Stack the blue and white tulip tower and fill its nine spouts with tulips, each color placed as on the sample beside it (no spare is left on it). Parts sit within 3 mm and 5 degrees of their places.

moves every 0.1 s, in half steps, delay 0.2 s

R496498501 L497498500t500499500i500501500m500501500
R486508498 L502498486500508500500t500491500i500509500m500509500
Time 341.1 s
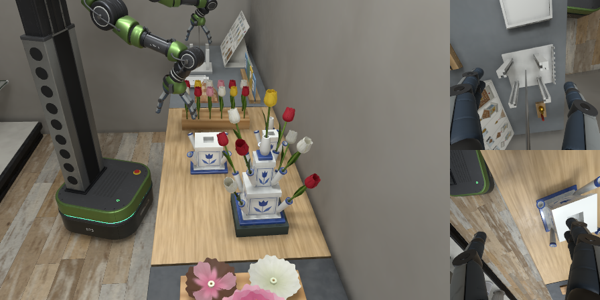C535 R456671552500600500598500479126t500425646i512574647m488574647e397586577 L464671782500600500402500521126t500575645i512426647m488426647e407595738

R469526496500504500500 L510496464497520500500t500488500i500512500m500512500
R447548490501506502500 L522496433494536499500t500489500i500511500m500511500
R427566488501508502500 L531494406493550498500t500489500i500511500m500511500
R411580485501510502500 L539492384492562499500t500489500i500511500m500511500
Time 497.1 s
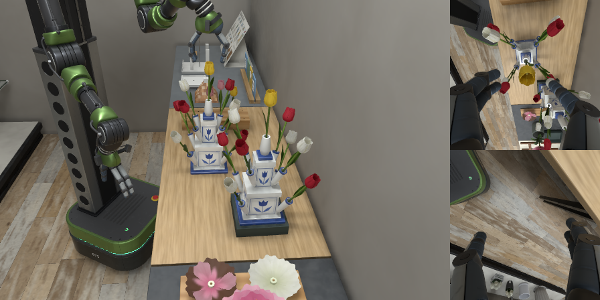C535 R411703479509599490575487435126t500425646i512574647m488574647e368613535 L488607538498600501599502489079t500549646i512452647m488453647e432595603

L419454441
L412466439
L416474443
L428478452499500498500
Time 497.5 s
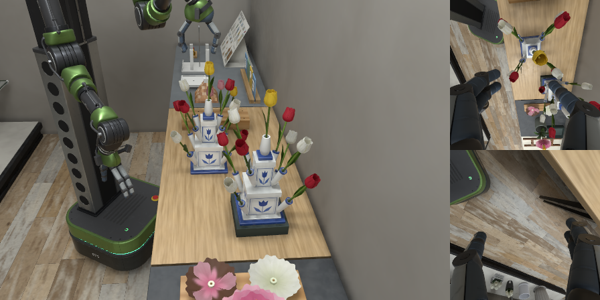C535 R411703479509599490575487435126t500425646i512574647m488574647e368613535 L477599529497600502599503489079t500549646i512452647m488453647e429590595

L447484467
L469490483
L486494495
hold
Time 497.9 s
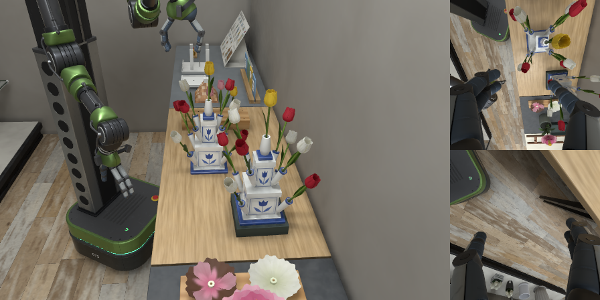C535 R410703479509599490575487435126t500425646i512574647m488574647e368613536 L467596523498600501599502489079t500549646i512452647m488453647e425588591

hold
hold
hold
hold
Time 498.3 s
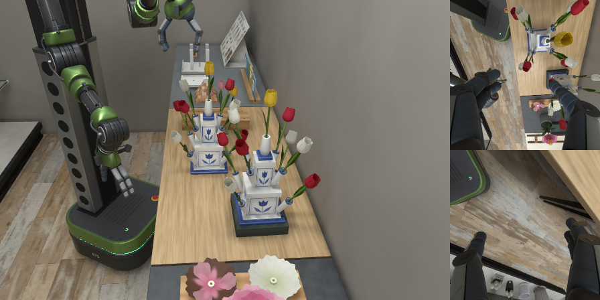C535 R411703479509599490575487435126t500425646i512574647m488574647e368613535 L467596522498600501599502489079t500549646i512452647m488453647e424588591

hold
hold
hold
hold
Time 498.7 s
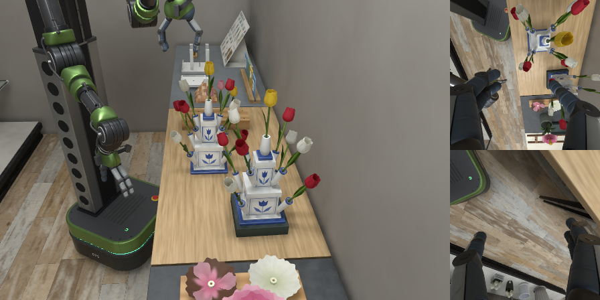C535 R410703479509599490575487435126t500425646i512574647m488574647e368613535 L467596522498600501599502489079t500549646i512452647m488453647e424588591

hold
hold
hold
hold
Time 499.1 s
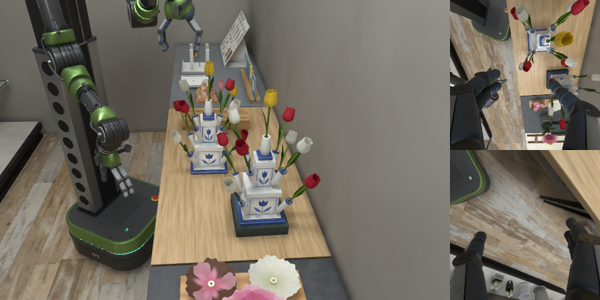C535 R411703479509599490575487435126t500425646i512574647m488574647e368613535 L467596522498600501599502489079t500549646i512452647m488453647e424588591

done
